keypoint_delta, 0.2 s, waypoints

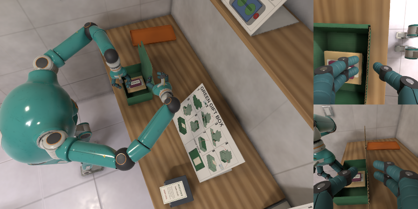R 16 851 615, -30 37 88, 95 3 32, 29, tips 0 -23 145, 12 22 146, -12 23 147. L -167 1017 670, 15 98 -9, -94 12 -32, 26, tips 0 22 145, 12 -21 147, -12 -21 147. Base. Camera 1979, 3 88 47, 100 -3 0

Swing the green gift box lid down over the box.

R500500500504502500495501498t500500500i500500500m500500499 L500501500495500499504499502t500500500i500500500m500500500 B500500500
